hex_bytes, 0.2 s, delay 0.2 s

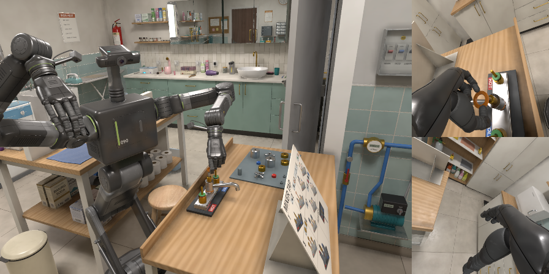R -367 238 698, 0 100 0, 72 0 -69, 96, tips 15 -12 123, 21 106 124, 4 106 125, -13 107 122, -28 104 102. L 0 566 1030, -7 100 4, -7 -5 100, 18, tips 17 -23 107, 17 -67 108, 6 -45 63, -10 -43 56, -22 -41 51. Base. Camera 703, -1 37 93, 100 4 0

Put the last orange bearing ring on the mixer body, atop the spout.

8078007FE8008008000008008008008008008008008008008008008008008008007F680681D800800800F6A800800800800800800800800800800800800800800800800800800
